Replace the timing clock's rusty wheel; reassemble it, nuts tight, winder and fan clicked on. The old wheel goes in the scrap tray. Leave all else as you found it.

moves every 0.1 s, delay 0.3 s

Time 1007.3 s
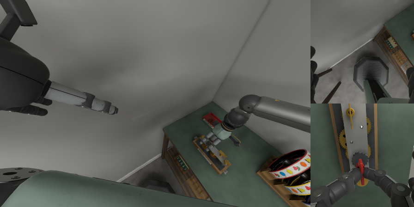C548 R586656314489599494415488449000t500491643i523577645m500506646r477578645e636557265 L460540284507591542599499485126t500576645i523426647m500426647r477426647e381494231

R499500499
R499502499499500502500e499499503
R499504500498500504500e499498502
R499503500498500504500e499501502
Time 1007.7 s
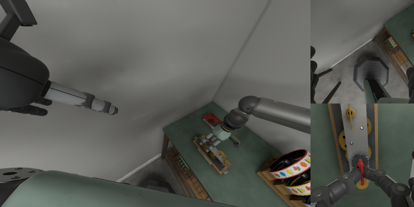C548 R587657314490599494415488449000t500491643i523577646m500506646r477578645e637557265 L460540284507591542599499485126t500576645i523426647m500426647r477426647e381494231

R500503499
R500502499
R499502499
hold
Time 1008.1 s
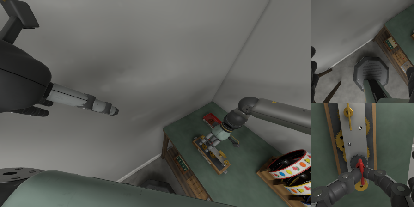C548 R586660314485598491415483450000t500491643i523577646m500506646r477578645e636558265 L460541284507591542599500485126t500576645i523426647m500426647r477426647e381494231

hold
hold
R500502499
R500505499
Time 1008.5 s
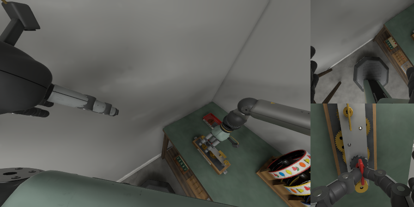C548 R586660314485598491415483450000t500491643i523577646m500506646r477578645e636559266 L460541284507591542599499485126t500576645i523426647m500426647r477426647e381494231

R500506499
R500507498
R500510498
R500512498
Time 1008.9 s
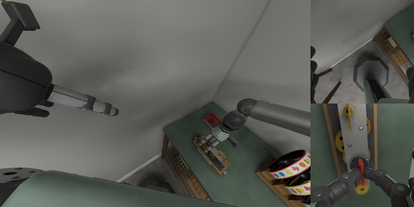C548 R586662314485598492415483450000t500491643i523577646m500506646r477578645e636559266 L460541284507591542599499485126t500576645i523426647m500426647r477426647e381494231

R500515498
R500515498
R500511497
R499507497
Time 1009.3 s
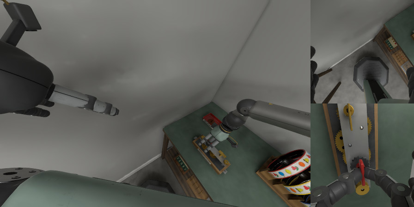C548 R587663315485599492415483450000t500492642i523577646m500507646r477578645e636560267 L460542284507591542599499485126t500576645i523426647m500426647r477426647e381494232

R499503497
R499500497
R499500497
hold
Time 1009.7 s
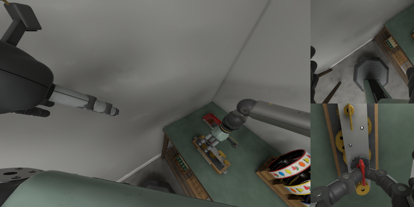C548 R587662314485598492415483450000t500492642i523577646m500507646r477578645e636560266 L460541284507591542599499485126t500576645i523426647m500426647r477426647e381494232

hold
hold
R499499498
R499498498
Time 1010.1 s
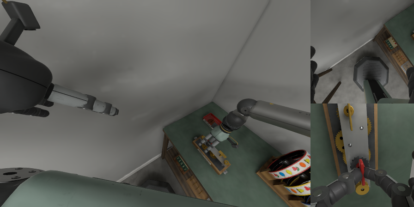C548 R586662314485599492415483450000t500492643i523577646m500507646r477578645e636560266 L460541284507591542599499485126t500576645i523426647m500426647r477426647e381494231

hold
hold
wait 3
R500499498t500517491m500473484
Rt500500499m500499500
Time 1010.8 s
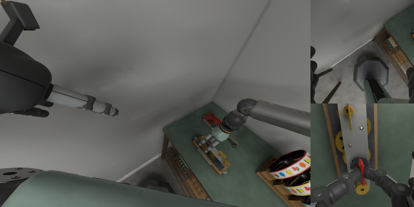C548 R586662314485598491415483450000t500491643i523577646m500507646r477578645e636560265 L460541284507591542599499485126t500576645i523426647m500426647r477426647e380494231

R499500498t500499500m500501500
hold
Rt500500499
Rm500500499
Rt500496500i500502499m500505500r500502499
Rt500491501i500513493m500510500r500513493
R500499499t500489501i500514492r500517490
Rt500492501i500514492m500505500r500517489
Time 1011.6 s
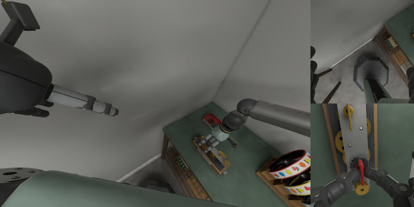C548 R586662314485598491415483450002t500489643i523577646m500509646r477578645e636560266 L460541284507591542599499485126t500576645i523426647m500426647r477426647e381494231

R500495499t500498501i500513491r500513491
R500487499i500512491r500510493
R501483495501500499500r500506495
R503483487501500498500
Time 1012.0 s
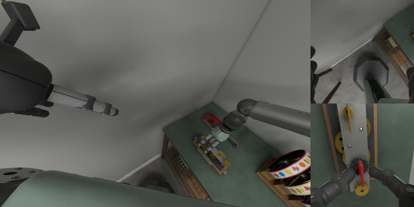C548 R586662313485598491415483450020t500480644i523590639m500518646r477592637e636560266 L460541284507591542599499485126t500576645i523426647m500426647r477426647e381494231

R505483477501500498500t500496500m500505500r500502498
R509481468502500497500t500492500i500501499m500508500
R511478462502500496500t500489500i500501499m500511500r500503498
R512476456502500496500t500488500m500512500r500504496
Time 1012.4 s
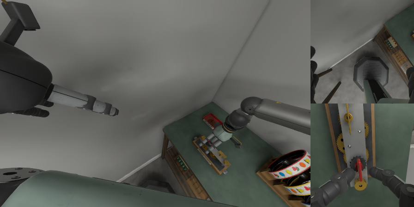C548 R588655310487599492415485450020t500480645i523601630m500518646r477599632e639557259 L460541284507591542599499485126t500576645i523426647m500426647r477426647e381494231

R512477455502500496500t500487500m500512500r500503497
R512478455502500496500t500487500m500512500
R509483465502500496500t500487500m500512500
R506489478t500487500m500513500
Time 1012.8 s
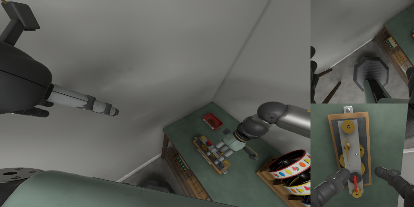C548 R593646293492600496414491449042t500470645i523602629m500529646r477601630e645554241 L460541284507591542599499485126t500576645i523426647m500426647r477426647e380494231

R503494489t500487500m500513500
R502495493499500499500t500487500m500513500
R501496492500500499500t500487500m500512500e500496493 Le500501500
R501496491t500487500m500512500e500494491 Le500502500
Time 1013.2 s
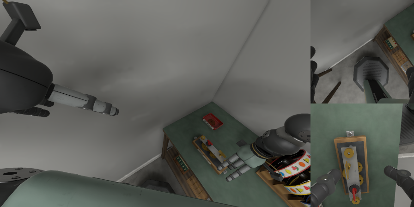C548 R597640281496600499414496449070t500456645i523602629m500543646r477603629e646554229 L460541284507591542599500485126t500576645i523426647m500426647r477426647e381494232

R501495491501500499500t500486500m500512500e500495491 Le500502500
R501495490t500485500m500512500e500496491 Le501501500
R501496493t500487500m500511500e499496492
R501497497m500510500
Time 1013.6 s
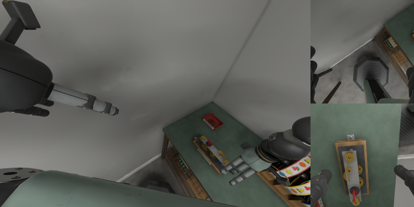C548 R598638277498600499414497449099t500442645i523602629m500558647r477603629e646552225 L460541284507591542599499486126t500576645i523426647m500426647r477426647e381494231

Rt500493500
hold
hold
hold
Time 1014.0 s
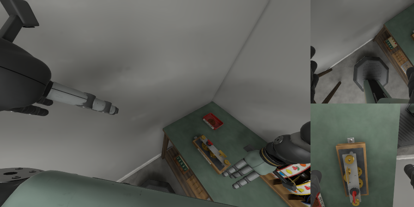C548 R599636275498600500414498449126t500428645i523602629m500572647r477603629e646551223 L460541284507591542599500486126t500576645i523426647m500426647r477426647e381494232

hold
hold
hold
hold
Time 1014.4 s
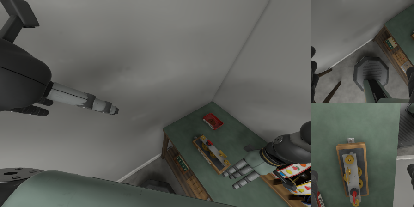C548 R599636275498600499414498449126t500424645i523602629m500574647r477603629e646551223 L460541284507591542599500485126t500576645i523426647m500426647r477426647e381494232

hold
hold
hold
hold
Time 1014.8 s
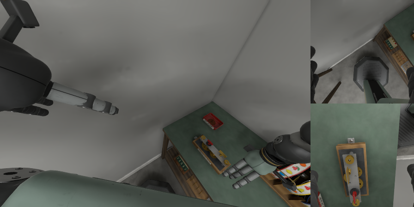C548 R599636275498600499414498449126t500424645i523602629m500574647r477603629e646551223 L460541284507591542599500485126t500576645i523426647m500426647r477426647e381494232

hold
